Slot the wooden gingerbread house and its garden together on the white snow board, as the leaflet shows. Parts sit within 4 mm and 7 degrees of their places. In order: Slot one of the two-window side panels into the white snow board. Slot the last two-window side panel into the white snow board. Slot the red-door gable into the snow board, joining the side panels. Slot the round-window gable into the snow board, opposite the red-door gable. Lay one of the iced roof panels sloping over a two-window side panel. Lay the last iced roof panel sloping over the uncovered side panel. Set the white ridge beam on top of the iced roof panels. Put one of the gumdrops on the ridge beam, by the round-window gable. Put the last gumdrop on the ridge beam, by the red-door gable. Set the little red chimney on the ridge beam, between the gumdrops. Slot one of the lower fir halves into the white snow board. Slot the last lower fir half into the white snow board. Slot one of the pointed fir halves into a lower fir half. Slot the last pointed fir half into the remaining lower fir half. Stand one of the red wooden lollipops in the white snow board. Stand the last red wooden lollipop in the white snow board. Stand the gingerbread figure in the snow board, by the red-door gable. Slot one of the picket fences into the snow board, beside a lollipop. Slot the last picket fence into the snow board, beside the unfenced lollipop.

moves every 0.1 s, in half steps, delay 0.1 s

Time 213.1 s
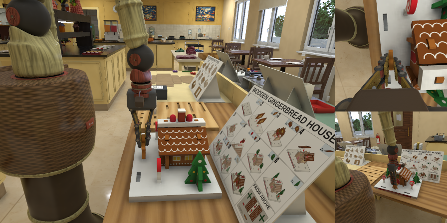C520 R480589416501600500600499508011e448421426

hold
hold
R498500500500500500516
hold
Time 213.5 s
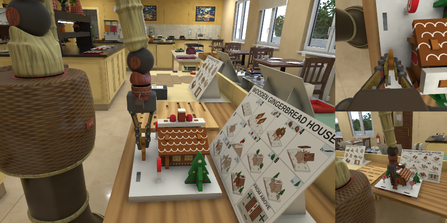C520 R480590416501600500600499508011e448421426

hold
hold
hold
hold
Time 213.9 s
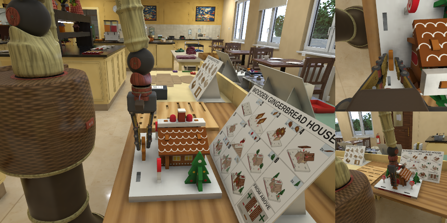C520 R480591416501600500600499508027e449422426

hold
R498496498
hold
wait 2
R498466500
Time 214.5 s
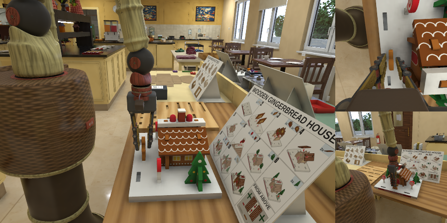C520 R480591416501600500600499508027e448422426

R498432500
R497406507
R497398515
R501400531
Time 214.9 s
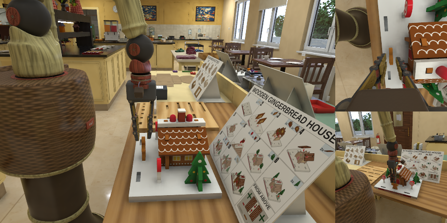C520 R480576417501600500600499508027e436408430

R501410551
R502430573
R502452590
R502476600
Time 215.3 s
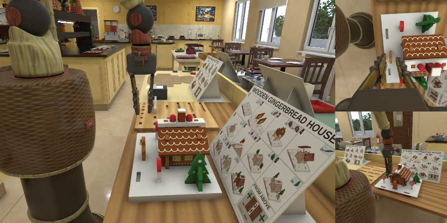C520 R480558430502600499600499508027e426399441

R501496604
R499506605
R501512602502502500500
R501514602
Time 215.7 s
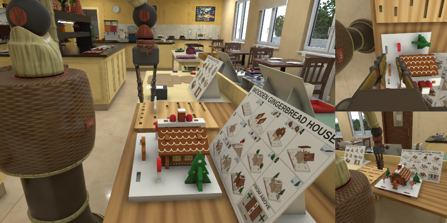C520 R481558453501600498600499507027e427399451

R499514605
R499512605
R499512605
R501514602
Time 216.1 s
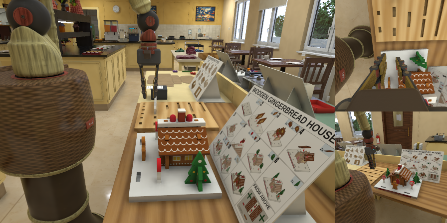C520 R482562476501600498600499507027e430403463

R501514602
R501514604504502501500
R501512604
R499512603
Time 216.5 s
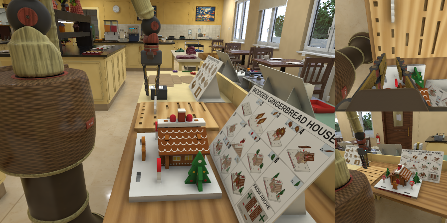C520 R482565499501600499600499506027e433407475

R499512605
R501514604
R501516602
R500532590502502500500
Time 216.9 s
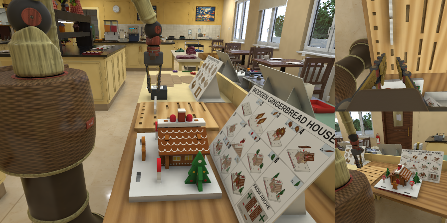C520 R483569522501600499600499506027e435413488

R499548576
R498560548
R499560521
R497538503
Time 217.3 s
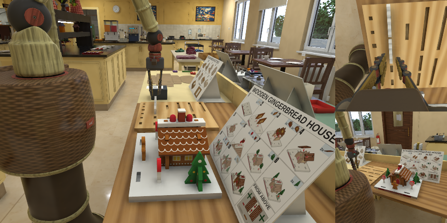C520 R483580536500600499600500505027e440424498

R498510498
hold
hold
hold
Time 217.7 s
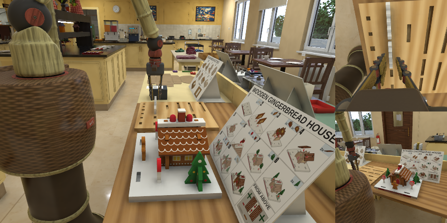C520 R483583536501600500600499505027e441425498

hold
R498516498
R498534498502500498500
R495544497
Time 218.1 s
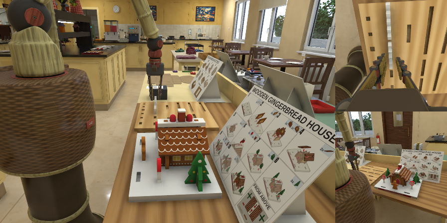C520 R483586536501600500600499505027e442428500

R496542499
R496542499
R498536498
R497520497
